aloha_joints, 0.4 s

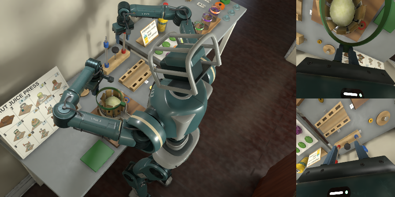R joints 109 41 -104 83 -76 91 -120, 528 -237 310, 1 0 -100, 34 94 0, 54. L joints 97 29 -99 102 -86 84 -95, 442 87 221, 1 1 -100, -23 97 0, 17. Torso joints 455. Base. Camera -175 659 1395, 26 -50 -82, -80 -59 11
[1.689, 0.511, -1.721, 1.782, -1.501, 1.462, -1.650, 0.16, 1.906, 0.708, -1.808, 1.442, -1.325, 1.587, -2.087, 0.49, 0.455, 0.000, 0.000, 0.000]

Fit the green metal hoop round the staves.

[1.663, 0.361, -1.710, 1.682, -1.507, 1.453, -1.829, 0.09, 1.907, 0.640, -1.836, 0.978, -1.322, 1.672, -2.172, 0.49, 0.455, 0.000, 0.000, 0.000]
